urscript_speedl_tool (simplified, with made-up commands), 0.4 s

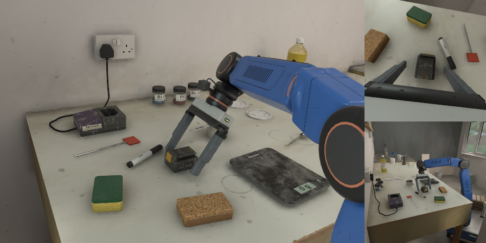R 25 443 752, -49 83 -28, -50 0 87, 128. Camera 466, 2 41 91, 100 -6 0

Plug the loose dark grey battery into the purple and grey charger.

speedl(in_tool([0.010, 0.001, -0.012, 0.00, -1.24, 0.01]), a=5)
rq_move(1)
